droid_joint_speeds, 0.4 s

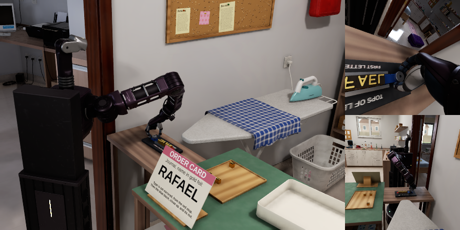R joints -54 126 14 94 -19 54 62, 400 -292 893, 1 -1 -100, -21 98 -1, 34, tips 12 16 105, 20 63 106, 5 63 105, -8 34 55, -18 33 50. Torso joints 649. Base. Camera -1348 -766 1805, 89 20 -40, 23 -97 3

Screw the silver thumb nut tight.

[-0.29, 0.39, 0.25, -0.29, -0.39, 0.69, -0.95, 0.72, 0.000, 0.016, 0.000, 0.002, -0.016, 0.000, 0.000, -0.014, 0.000, 0.000, 0.000, 0.000, 0.000, 0.000, 0.000, 0.000, 0.000, 0.000, 0.000]
